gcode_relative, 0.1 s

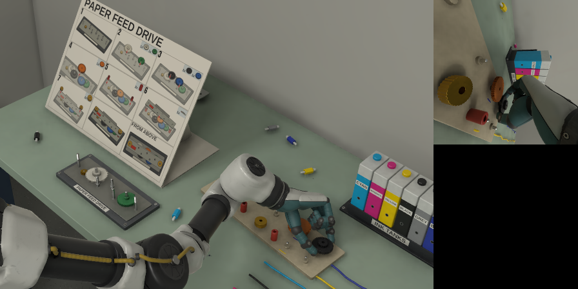R 331 -762 25, -58 -41 -71, 56 -83 2, 23, tips 14 20 124, 15 71 126, 7 44 66, -10 42 59, -22 40 53. Base. Camera -583 -401 1042, 77 -11 -63, -11 -99 5

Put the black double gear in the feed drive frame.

G91 G1 X-0.1 Y0.3 Z18.4 A0.0 B0.0 C0.0 S8.2
M100 (thumb) 0.4 -1.7 0.0
M100 (index) -0.2 2.0 0.0
M100 (ring) 0.0 -1.0 0.9
